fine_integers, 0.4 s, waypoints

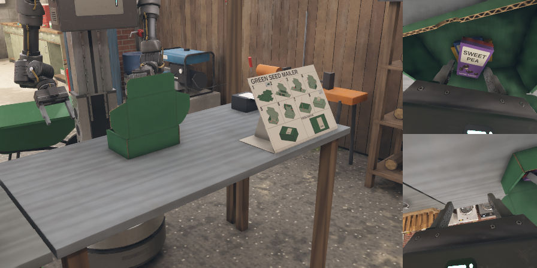R 443 -294 151, 66 9 -75, -13 99 1, 80. L 538 -6 53, 33 -11 -94, 30 95 0, 68. Base. Camera 1874 -571 574, -80 49 -34, 53 85 -2
44281,-29358,15059,-1530,24106,663,7978,53807,-595,5277,4246,27633,-789,6836,0,0,0

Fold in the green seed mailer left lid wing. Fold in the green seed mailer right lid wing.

44301,-29331,15060,-1532,24108,664,7978,52305,-792,13602,4240,27635,-789,6836,-14,2,1
